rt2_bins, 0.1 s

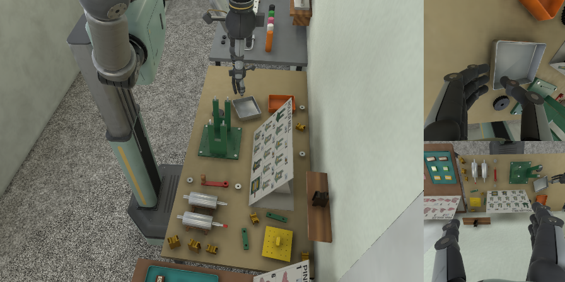R 427 -230 722, 0 0 -100, 0 100 0, 126, tips 0 -75 145, 23 74 147, 0 74 147, -23 74 147. L 423 337 68, 12 -33 -94, 33 -88 35, 19, tips 0 19 144, 23 -18 146, 0 -18 146, -23 -18 146. Base. Camera 445 -962 1277, -9 61 -78, 99 9 -5

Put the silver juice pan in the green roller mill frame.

0 128 128 128 128 128 128 0 128 128 128 128 128 128 128 128 128 128 128 128 130 129 123 128 128 128 214 128 128 128 128 128 128 128 128 128 128 128 128 128 128 128
